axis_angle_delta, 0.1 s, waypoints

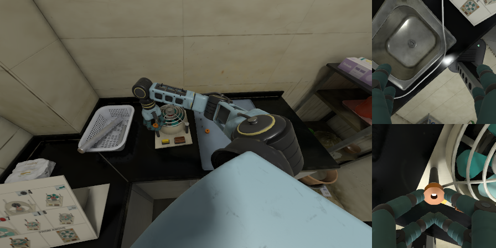R 483 -249 114, -14 4 -99, -24 -97 0, 19, tips 18 -17 130, 19 18 130, -19 5 126, -19 -5 126. L 231 392 369, 0 0 -100, 0 -100 0, 112, tips 19 66 131, 19 -66 131, -19 -66 131, -19 66 131. Base. Head -48 51. Camera 103 -56 638, 42 -46 -78, -74 -67 0

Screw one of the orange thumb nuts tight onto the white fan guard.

right position: 0.3 0.6 0.0; rotation: 0.00 0.00 -1.00 22.2; gripper: 0.5; thumb: 0.0 2.3 -1.0; index: 0.1 -3.5 -2.0; middle: 0.0 -2.2 -1.4; ring: 0.0 2.2 -1.5
left position: 0.0 0.0 0.0; rotation: 0.49 -0.87 0.06 0.1
base: 0.0 0.0 0.0
head: 0.4 0.0
